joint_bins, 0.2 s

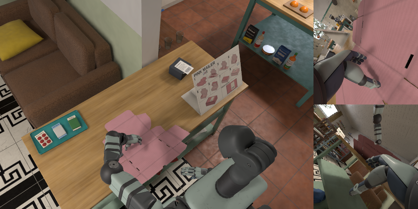R joints 15 44 62 87 -71 -21 -137, 237 -101 768, 50 56 -66, 44 50 75, 81, tips 13 -10 103, 18 89 104, 3 89 105, -11 90 102. L joints 81 16 63 53 36 -40 -137, 536 70 850, -1 -1 -100, 17 99 -1, 76, tips 12 4 104, 18 -83 105, 2 -86 106, -10 -84 102. Torso joints 817. Base. Camera 46 333 2120, 42 -36 -83, -59 -81 5

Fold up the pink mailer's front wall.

128 128 128 128 128 128 128 255 128 128 128 128 128 128 128 128 128 128 128 128 134 158 149 185 136 167 151 254 128 129 128 128 126 128 129 128 127 128 125 128 128 128 128 128
